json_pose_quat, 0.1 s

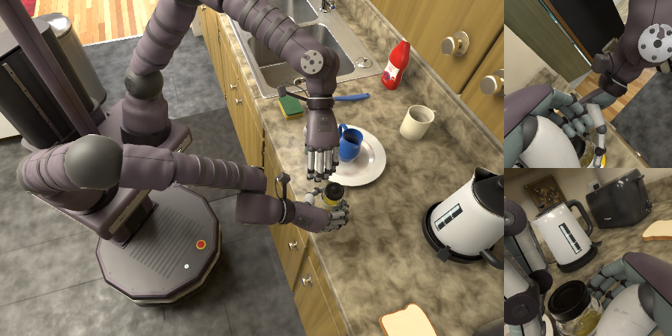R 717 150 83, 21 87 -46, 97 -23 -1, 51, tips 16 8 140, 21 73 141, 4 75 141, -13 72 136, -27 69 121. L 632 164 174, 3 -6 -100, -50 86 -7, 70, tips 15 0 139, 21 -84 141, 4 -84 140, -13 -85 136, -28 -87 121. Camera 755 -342 880, -29 49 -82, 88 48 -2
{"right": {"position": [0.717, 0.150, 0.083], "rotation": [0.326, -0.671, -0.526, -0.408], "gripper": 0.051, "thumb": [0.016, 0.008, 0.140], "index": [0.021, 0.073, 0.141], "middle": [0.004, 0.075, 0.141], "ring": [-0.013, 0.072, 0.136], "little": [-0.027, 0.069, 0.121]}, "left": {"position": [0.632, 0.164, 0.174], "rotation": [0.008, -0.260, 0.965, -0.035], "gripper": 0.070, "thumb": [0.015, 0.000, 0.139], "index": [0.021, -0.084, 0.141], "middle": [0.004, -0.084, 0.140], "ring": [-0.013, -0.085, 0.136], "little": [-0.028, -0.087, 0.121]}}

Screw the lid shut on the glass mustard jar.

{"right": {"position": [0.768, 0.167, 0.077], "rotation": [0.291, -0.712, -0.470, -0.433], "gripper": 0.036, "thumb": [0.015, 0.038, 0.134], "index": [0.019, 0.055, 0.136], "middle": [0.005, 0.064, 0.138], "ring": [-0.012, 0.068, 0.135], "little": [-0.027, 0.070, 0.121]}, "left": {"position": [0.614, 0.212, 0.194], "rotation": [0.016, -0.325, 0.942, -0.086], "middle": [0.004, -0.085, 0.140], "little": [-0.028, -0.088, 0.121]}}
